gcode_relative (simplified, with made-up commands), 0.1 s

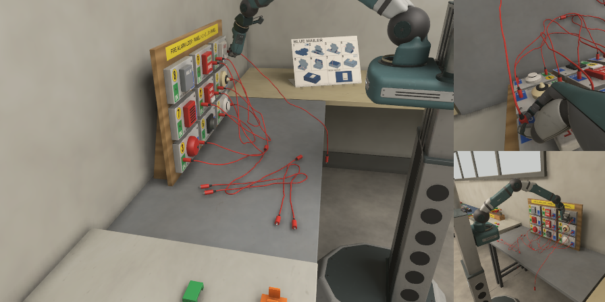R 744 -281 1129, 65 -61 -44, -8 53 -85, 2, tips 14 35 124, 16 58 125, 6 45 63. Base. Camera 155 1236 1442, 34 -83 -45, -93 -36 -4

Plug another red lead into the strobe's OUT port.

G91 G1 X-0.3 Y-0.1 Z-0.6 A-1.5 B-1.1 C1.5 S0.4
